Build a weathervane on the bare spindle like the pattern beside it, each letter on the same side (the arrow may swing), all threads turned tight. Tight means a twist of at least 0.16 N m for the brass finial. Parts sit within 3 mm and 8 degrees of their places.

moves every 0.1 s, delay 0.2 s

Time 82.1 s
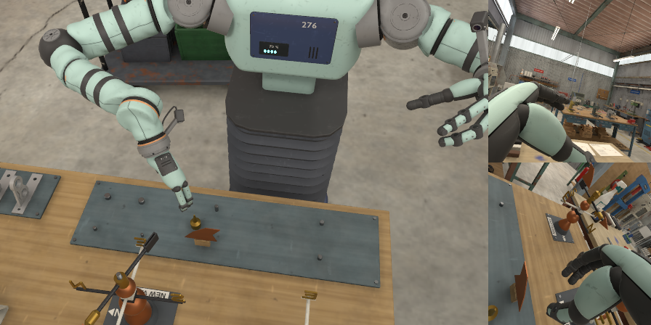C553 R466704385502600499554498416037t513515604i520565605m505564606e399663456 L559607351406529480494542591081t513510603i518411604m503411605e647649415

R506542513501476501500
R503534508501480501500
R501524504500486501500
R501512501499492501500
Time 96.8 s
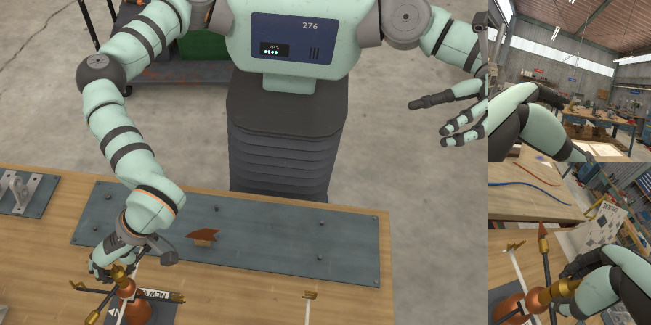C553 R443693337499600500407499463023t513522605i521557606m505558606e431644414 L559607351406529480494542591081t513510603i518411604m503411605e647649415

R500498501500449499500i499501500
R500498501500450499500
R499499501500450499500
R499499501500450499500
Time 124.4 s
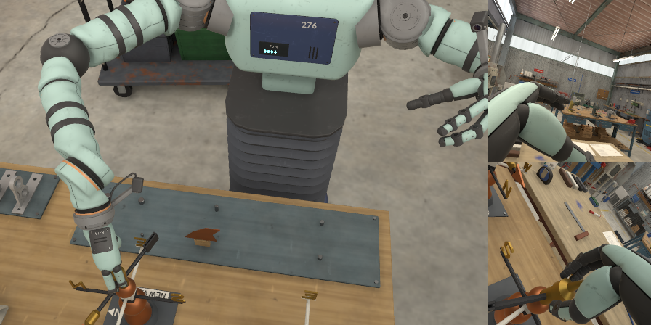C553 R443693338499600501530501405030t512518604i520560606m506561605e412646429 L559607351406529480494542591081t513510603i518411604m503411605e647649415

R500499501499451499500
R501498502500467500500
R503498502500487501500
R501498502500497501500
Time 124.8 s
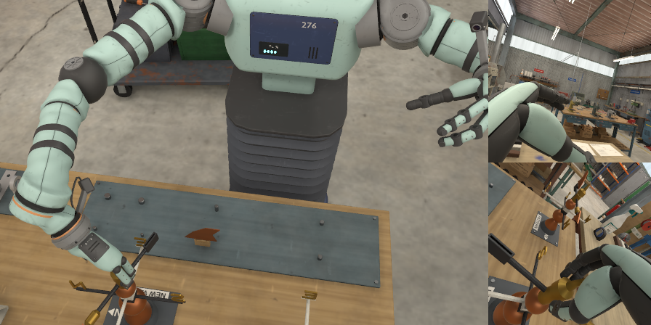C553 R442693337501600500587499451030t512518604i520560606m506561605e424653419 L559607351406529480494542591081t513510603i518411604m503411605e647649415

hold
hold
R500499502
hold
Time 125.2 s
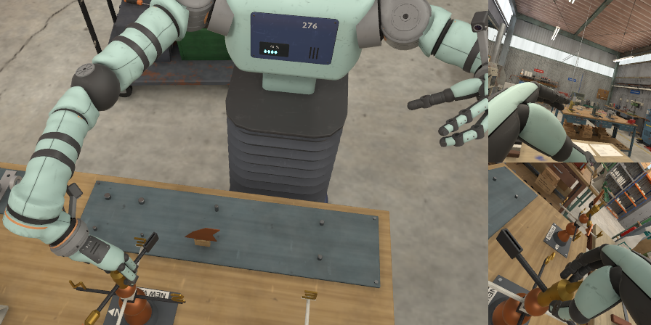C553 R442693337500600500592500461030t512518604i520560606m506561605e428652416 L559607351406529480493542591081t513510603i518411604m503411605e647649415

Rt500503501i500495500m500496500
Rt500504501i500494500m500495500
Rt500504500i500494500m500495500
Rt500506500i500494500m500495500
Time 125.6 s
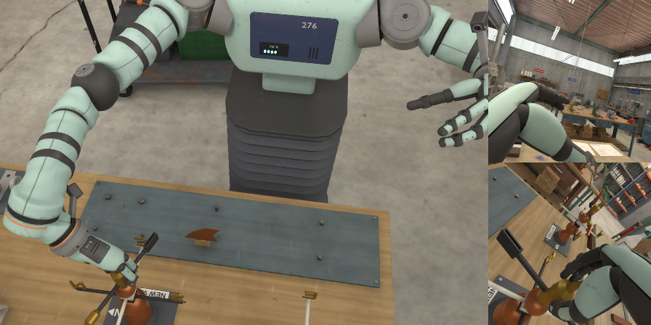C553 R442693337500600500592500461029t512518604i520560606m506560605e428652416 L559607351406529480494542591081t513510603i518411604m503411605e647649415

Rt500501500i500494500m500495500
Rt500502499i499498499m500499499
Rt501508497i499496498m500497498
Rt502515495i498494497m499495497
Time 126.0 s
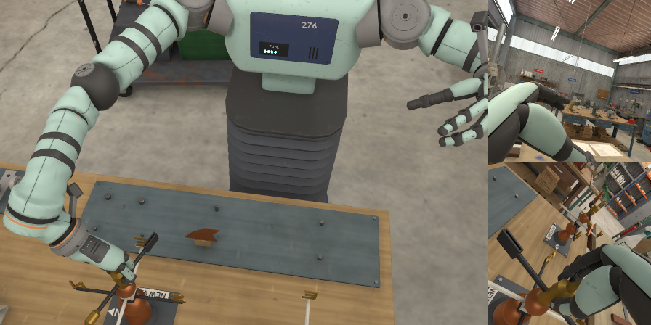C553 R442693337500600500592500461020t512522605i521553606m506555606e428652416 L559607351406529480494542591081t513510603i518411604m503411605e647649415

R499498502500508500500t502517495i499492497m499493497
R500498502500529500500
R500498502500546500500e461492532
R499498502499551500500t501515496
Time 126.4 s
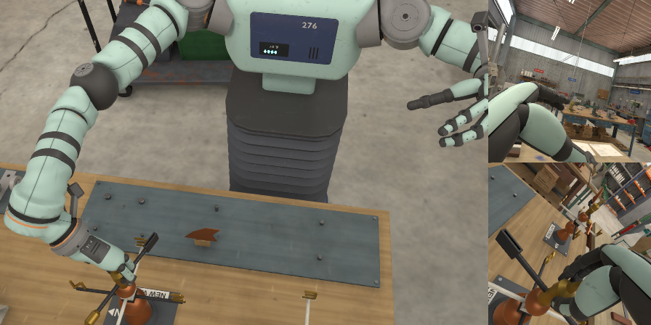C553 R442694337500600501590500457018t513523604i520553605m505554605e426652417 L559607351406529480494542591081t513510603i518411604m503411605e647649415

R500498502499552500500i498493498
R500498502499552500500
R500498502499552499500
R500498501499552500500
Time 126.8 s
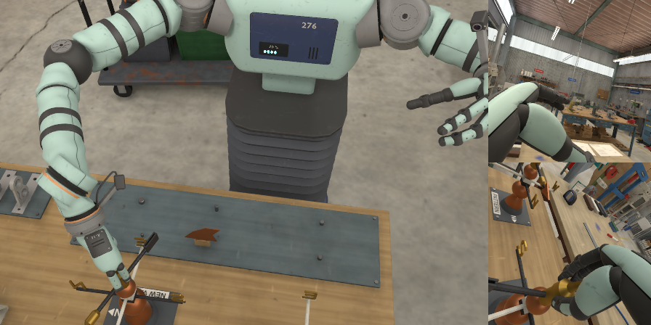C553 R443694337499600501538501408018t512524604i521553605m505555605e413646428 L559607351406529480494542591081t513510603i518411604m503411605e647649415

R500498501500553500500
R499498502500553500500
R499498502500553501500
R500498502500553502500
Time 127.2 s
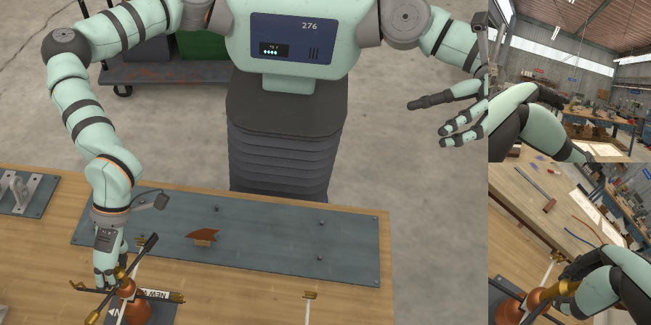C553 R443694337501600501461501408018t512525604i520554605m505556605e417639425 L559607351406529480494542591081t513510603i518411604m503411605e647649415

R499498502500552501500
R499498502500552501500
R500498503500544501500
R500498503500524501500
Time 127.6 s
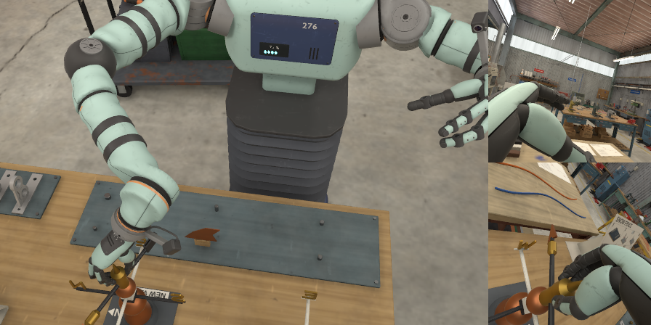C553 R443694337501600500407501463018t513524604i520554605m505555605e432636414 L559607351406529480493542591081t513510603i518411604m503411605e647649415

hold
hold
hold
R500498503500498500500t500508498i499494499m500495499
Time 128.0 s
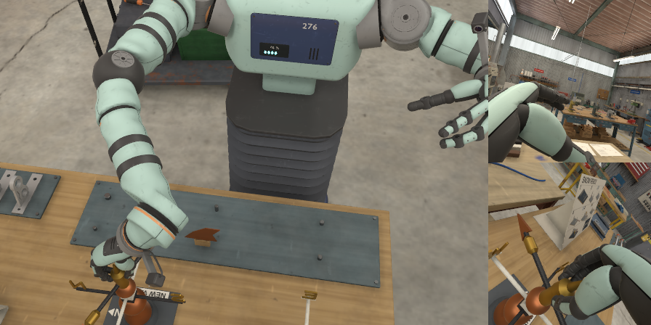C553 R442694337500600500400500503018t513524604i520554605m505555605e444638408 L559607350406529480494542591081t513510603i518411604m503411605e647649415

R500498503500496500500t500501500i500499500m500499500
R500498503500493500500t500499500i500501500m500501500
R500498503500488500500t500499500i500501500m500502500
R499499502500473500500t499498500i500502500e477497510
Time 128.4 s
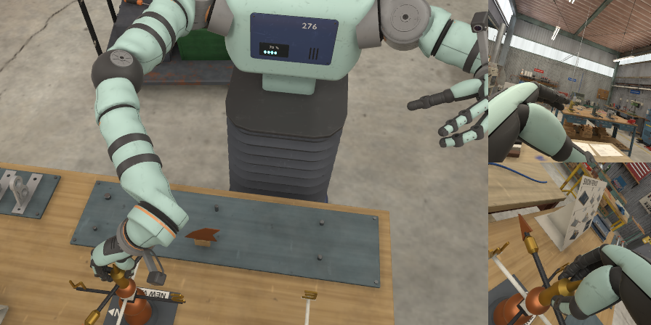C553 R443694337500600500400500501019t514524604i521554606m505556605e443637408 L559607351406529480493542591081t513510603i518411604m503411605e647649416

R499499501500458500500t499498500i500502500m500503500
R499498502500452499500t499496499i499503499
R499499502500451499500t500497500i499503499
R499498501500451499500
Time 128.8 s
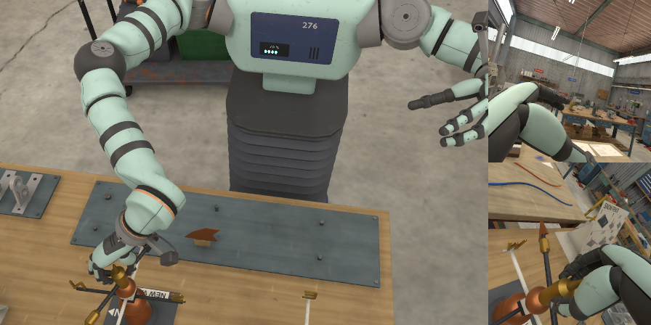C553 R443694337499600500407499462024t514522604i521557606m505558605e432636413 L559607351406529480494542591081t513510603i518411604m503411605e647649416

R499498501500450499500i500502500e472507523
R500499501499450499500
R500498501499451500500m500501500
R499498501499451500500t499500500
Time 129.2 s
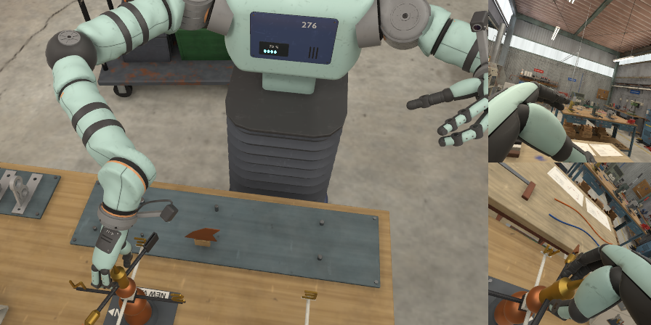C553 R443694337500600501458501409029t513519604i520560605m505560605e417639424 L559607351406529480494542591081t513510603i518411604m503411605e647649415

R499498501500450499500
R499498500500450499500
R499498500499451499500
R500499501499451499500
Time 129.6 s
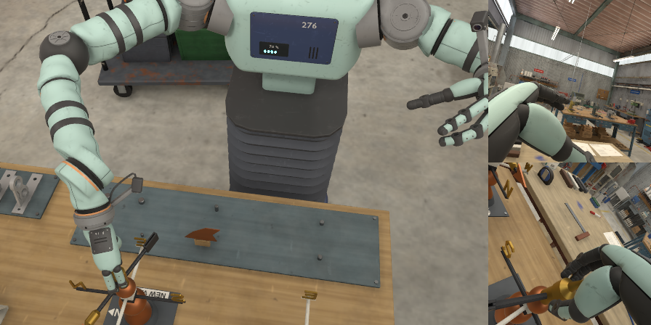C553 R443694338499600501531501405030t513518604i520561605m505561605e412645429 L559607351406529480494542591081t513510603i518411604m503411605e647649415

R501499501500454500500
R502498501500471500500
hold
hold
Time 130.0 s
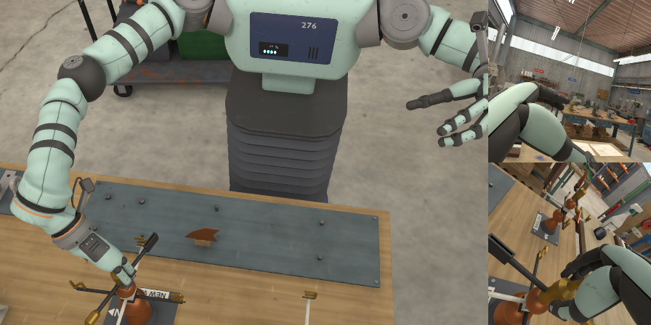C553 R442694337500600500586500449030t512518604i520561605m505561605e423652419 L559607351406529480494542591081t513510603i518411604m503411605e647649415

R499498503
hold
hold
hold
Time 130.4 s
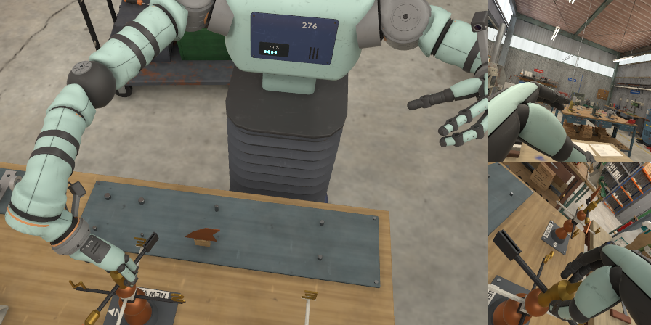C553 R443694337500600500590500457030t512518604i520561605m505561605e426652417 L559607351406529480494542591081t513510603i518411604m503411605e647649415

hold
R500498502
hold
hold
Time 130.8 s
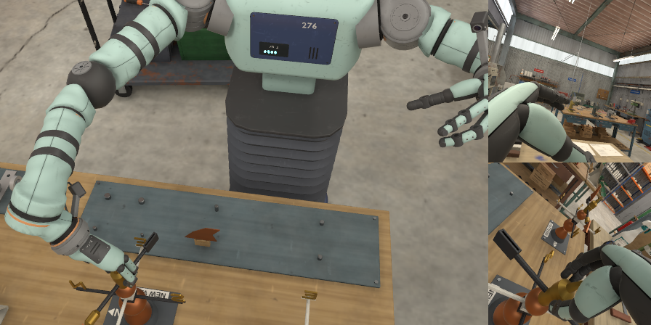C553 R442694337500600500590500457030t512518604i520561605m505561605e426652417 L559607351406529480494542591081t513510603i518411604m503411605e647649415

hold
Rt500505500i500495500m500495500
hold
Rt500505500i500495500m500495500
Rt500502500i500495500m500495500
Rt500499500i500495500m500495500
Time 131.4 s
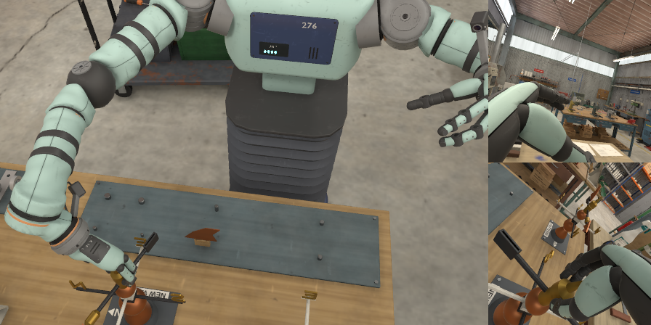C553 R442694337500600500590500457024t513521604i520558605m505557605e426652417 L559607351406529480494542591081t513510603i518411604m503411605e647649415

Rt500502499i500499499m500499499
Rt501510498i499497499m500497498
R499499502t502517495i499495498m500495497
R499498502500511500500t502517495i499493498m500493497
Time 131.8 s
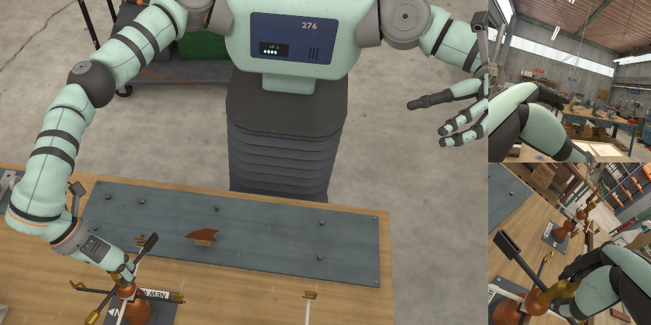C553 R443694337500600500590500457021t512521605i520554606m505554606e426652417 L559607351406529480493542591081t513510603i518411604m503411605e647649415

R500498502500532500500i499492498m500492497
R500498502499546500500
R500498502499549500500e476480524
R500499502499550500500
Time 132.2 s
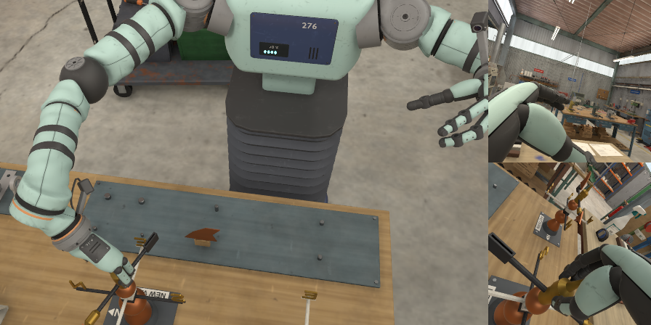C553 R442694337500600501578501438018t513524604i520555605m505554605e419652422 L559607351406529480494542591081t513510603i518411604m503411605e647649415

R501499502500550500500
R501499502500550499500
R500499502499551500500
R500499501500551501500
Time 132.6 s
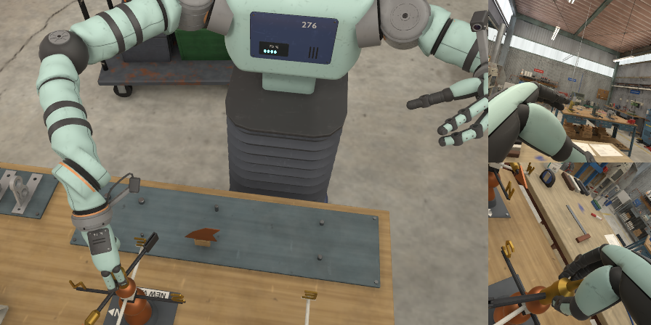C553 R442694337500600501514501401018t512524604i521555605m505555605e413642429 L559607351406529480494542591081t513510603i518411604m503411605e647649415

R500498501500551501500
R500498501500551501500
R500499501500551501500
R499499501500551501500e545496472
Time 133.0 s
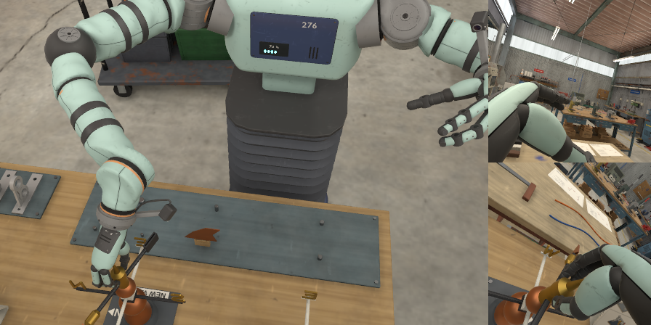C553 R442694337501600500442501419018t512525604i521555605m505554605e420637422 L559607351406529480493542591081t513510603i518411604m503411605e647649415

R499498501501551501500
R500498502501539501500
R500498502500518501500
hold
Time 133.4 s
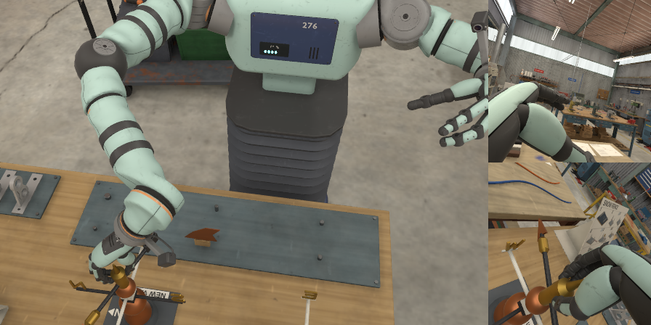C553 R442694337501600500401501483018t512524604i521554605m505554605e438635410 L559607351406529480493542591081t513510603i518411604m503411605e647649415

hold
hold
R499498502500499500500t501508498i499496499m500497499
R499498502500497500500t499500500i500499500m500500501
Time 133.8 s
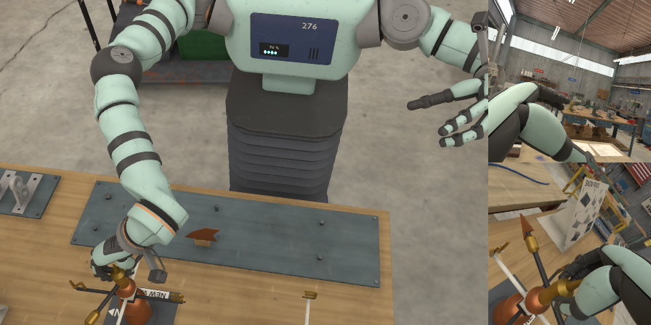C553 R442694337500600500400500499018t513524604i521555605m505554605e443636408 L559607351406529480494542591081t513510603i518411604m503411605e647649415

R499498502500494500500t500499500i500501500m500501500
R499498502499492500500t500499500i500502500m500502500
R500499502496488499500t500498500i500502500
R499499502493484497500t500498500i500503500m500503500
